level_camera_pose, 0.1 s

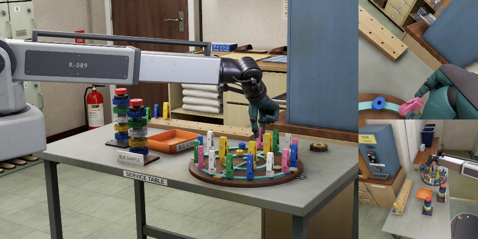R 232 469 1714, -1 100 -2, 55 2 83, 9, tips 15 28 122, 15 69 123, 7 34 79, -8 30 70, -18 31 63. Base. Camera 542, -1 24 97, 100 3 0
R558617679499600498555502583009t500500500i500500500m500500500r500500500l500500500 B500500500

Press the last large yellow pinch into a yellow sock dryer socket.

R558615679499600498555502583010i500499500m499502505r500500505l500501506
